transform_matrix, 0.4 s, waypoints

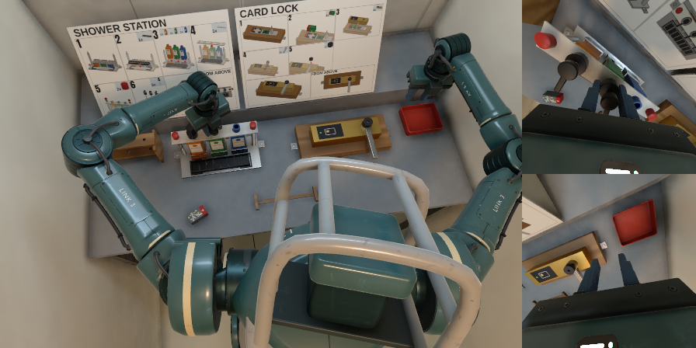R 581 -357 190, 1 0 -100, 0 -100 0, 34. L 496 240 155, 0 -1 -100, 55 -83 1, 31. Base. Camera 8 100 1089, 35 0 -94, 0 -100 0
right matrix: 1.000 0.003 0.005 0.581 0.003 -1.000 0.000 -0.357 0.005 0.001 -1.000 0.190; gripper: 0.034
left matrix: 0.832 0.554 0.002 0.496 0.554 -0.832 -0.005 0.240 -0.002 0.006 -1.000 0.155; gripper: 0.031
base: 0.000 0.000 0.000

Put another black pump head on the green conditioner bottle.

right matrix: 1.000 0.003 0.006 0.581 0.003 -1.000 -0.001 -0.357 0.006 0.001 -1.000 0.190
left matrix: 0.887 0.462 0.002 0.496 0.462 -0.887 -0.007 0.238 -0.002 0.007 -1.000 0.156; gripper: 0.015
